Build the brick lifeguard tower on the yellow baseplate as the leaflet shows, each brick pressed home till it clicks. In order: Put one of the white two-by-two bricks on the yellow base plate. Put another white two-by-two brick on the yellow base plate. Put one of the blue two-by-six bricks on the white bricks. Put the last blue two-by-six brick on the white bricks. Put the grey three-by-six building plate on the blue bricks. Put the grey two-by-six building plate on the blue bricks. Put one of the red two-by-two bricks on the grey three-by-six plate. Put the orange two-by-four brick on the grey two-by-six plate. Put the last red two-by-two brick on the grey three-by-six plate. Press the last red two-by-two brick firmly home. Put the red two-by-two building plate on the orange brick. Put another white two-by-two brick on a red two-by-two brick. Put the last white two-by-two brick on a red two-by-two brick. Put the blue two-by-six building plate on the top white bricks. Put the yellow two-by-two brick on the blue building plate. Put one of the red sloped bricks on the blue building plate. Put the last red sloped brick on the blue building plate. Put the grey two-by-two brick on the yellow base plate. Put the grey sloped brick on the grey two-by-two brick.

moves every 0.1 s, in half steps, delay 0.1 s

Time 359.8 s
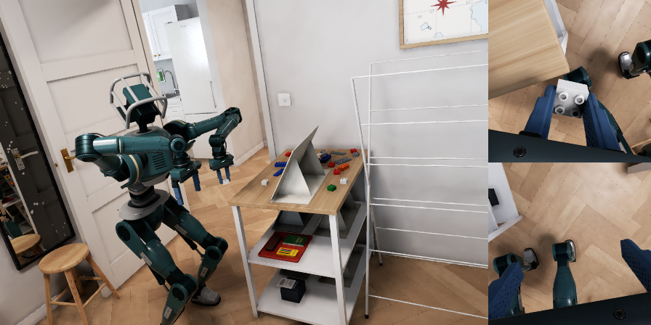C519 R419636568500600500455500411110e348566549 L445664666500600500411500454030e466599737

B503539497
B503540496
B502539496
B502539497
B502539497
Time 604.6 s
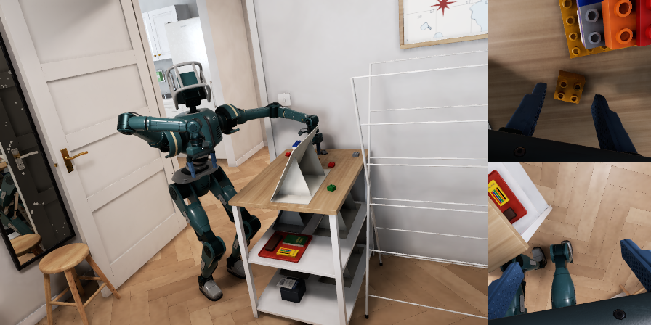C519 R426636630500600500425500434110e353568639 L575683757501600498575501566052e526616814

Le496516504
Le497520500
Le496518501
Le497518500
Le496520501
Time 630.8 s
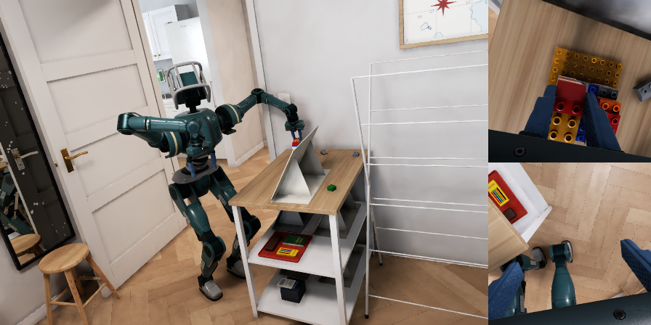C519 R426636630500600500425500434110e353568639 L556664794513595527591499460030e505593837

L500502497
L501502499
hold
L503504500
L501508501
L501514501
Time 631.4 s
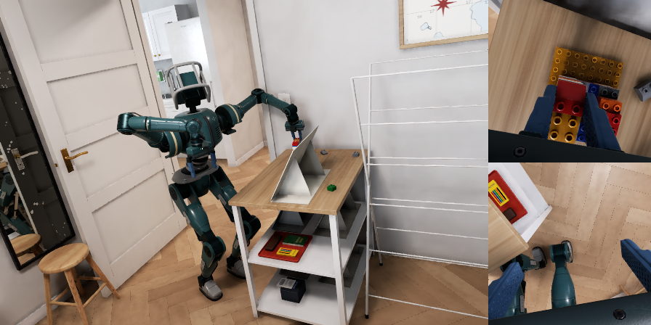C519 R426636630500600500425500434110e353568639 L556665794512595527591500459030e506593837

L500520503499500501500
L500522503
L500524503499500501500
hold
L500522503
L501514501
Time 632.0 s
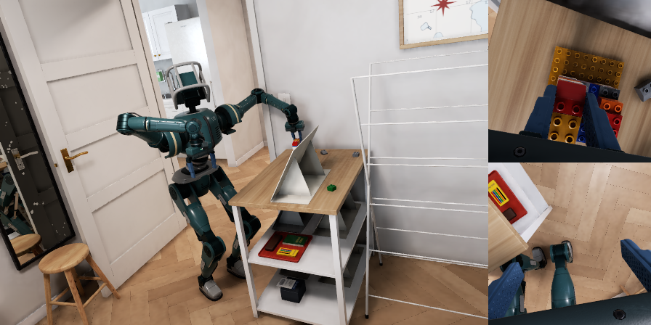C519 R426637630500600501425500434110e353568639 L556665794513596527591499459030e506593837

L500506500500500500500
L500504500
hold
hold
L500504500500500500510
L500504500500500500509
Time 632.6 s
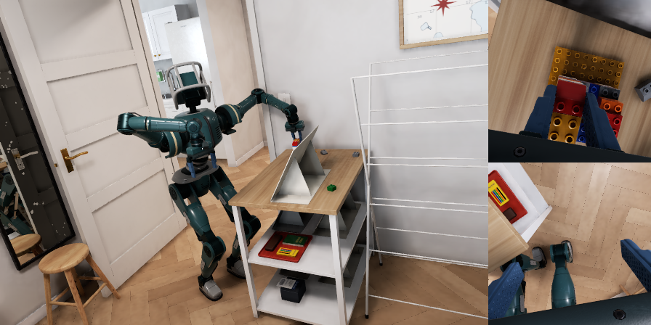C519 R426636630500600501425500434110e353568640 L556665794513596527591499459030e505593837

hold
hold
L500494500
L500472500
L500446500499500501513
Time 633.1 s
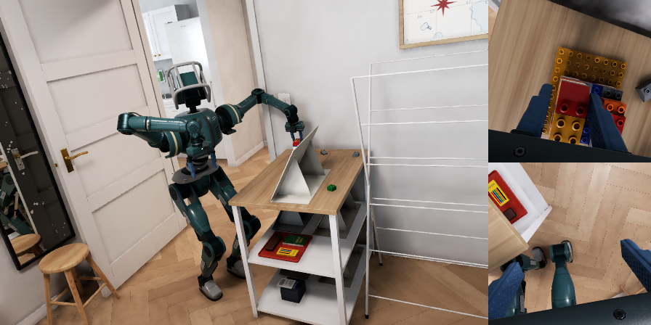C519 R427636630500600500425500434110e353568640 L556665794512596527591499459039e505593837

L496424498494500503500
L490412498488500505500
L482406495484500506500e474492516
L473406492483500508500
L466408490481500509500
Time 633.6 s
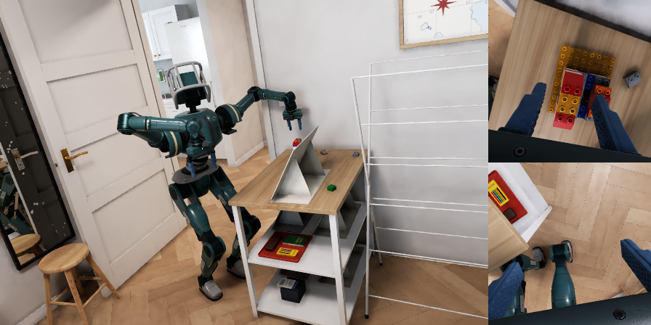C519 R426636630500600500425500434110e353568639 L553645793510598519591499459052e500590840

L459412488481500509500e471478510
L452416490483500508500e460456507
L447426489486500508500e448436502
L447446489487500507500e448444499
L452466490491500505500e460470504
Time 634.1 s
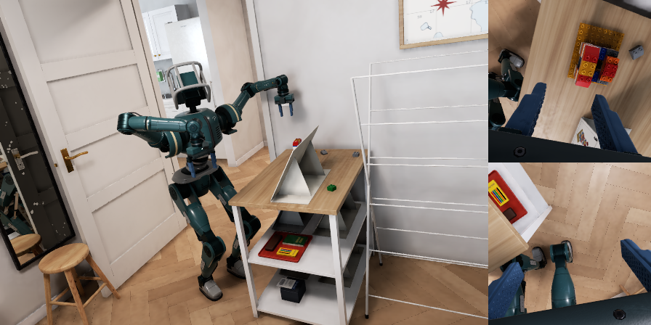C519 R426636630500600500425500434110e353568639 L541621791502600503591499459052e490581843

L472484493
hold
L500502500
hold
hold
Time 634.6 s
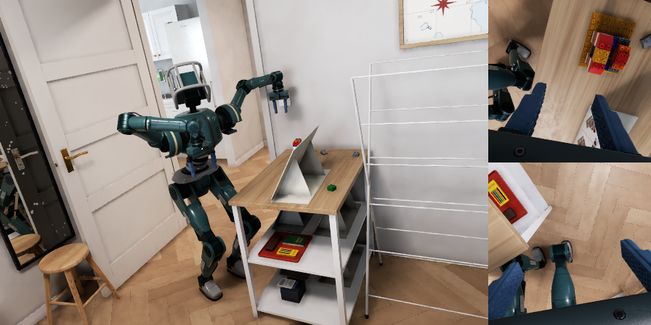C519 R427636630500600500425500434110e353568639 L535617789500600499591500459052e485577843

B500500495
B499501487
B499501477
B498502468
B498502460
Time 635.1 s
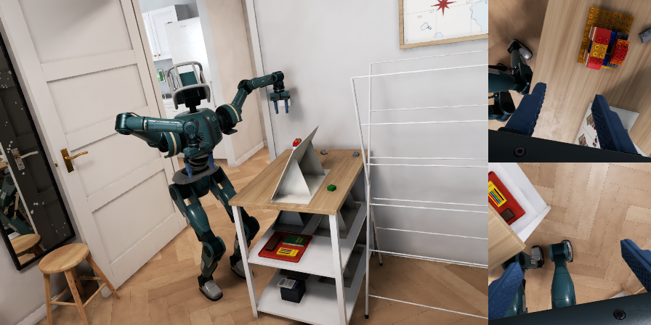C519 R422636630500600500422500437110e349568642 L536617785500600499590500455052e488577841

B497503452
B497503444
B496503437
B496504433
B496504428
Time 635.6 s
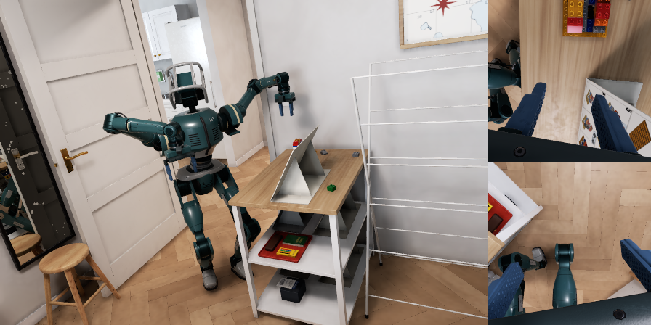C519 R399636631500600501412500453110e329568657 L541617761500600499579500439052e504577825

B496504424
B496504421
B495505420
B495505420
B496505420
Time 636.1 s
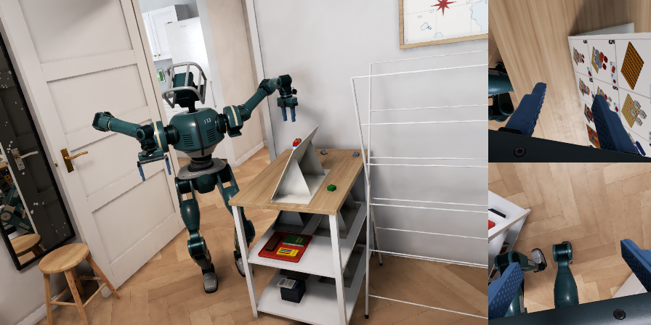C519 R365637642500600501402500481110e306568687 L539617725499600499558500419052e522577797

B496504422
B496504425
B496504430
B496504436
B497503441
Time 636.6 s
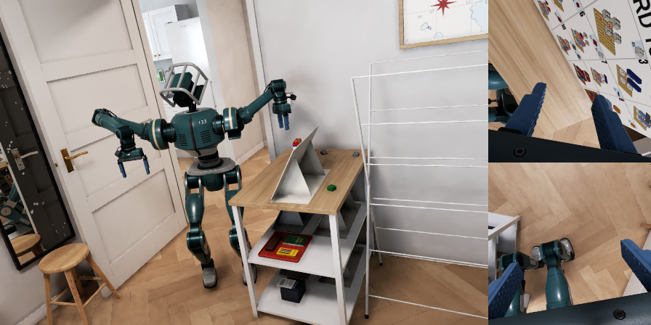C519 R336636662500600500400500510110e293568721 L527617691499600500532500405052e532577764

B497503448
B497503456
B498502465
B499501473
B499501482
